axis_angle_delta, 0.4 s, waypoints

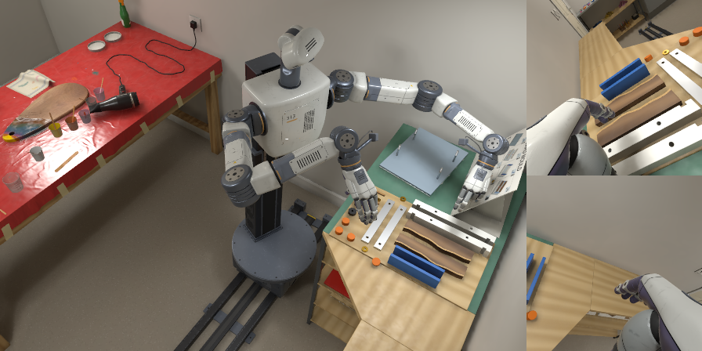R 551 -73 1222, 0 0 -100, 100 0 0, 96, tips 15 -12 123, 21 106 124, 4 106 125, -13 107 122, -28 104 102. L 610 409 1010, -3 -4 -100, -45 89 -3, 96, tips 15 12 123, 23 -106 124, 6 -106 125, -10 -40 66, -21 -39 60. Base. Camera 1120 -781 2296, -57 36 -74, 53 85 1

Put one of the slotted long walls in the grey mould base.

right position: 0.0 0.0 0.0
left position: 1.0 -0.3 -0.3; rotation: 0.53 -0.32 -0.79 4.7; thumb: 0.0 0.0 0.0; index: -0.1 0.0 0.0; middle: 0.0 0.0 0.0; ring: 0.0 0.0 0.0; little: 0.0 0.0 0.0
base: 0.0 0.0 0.0
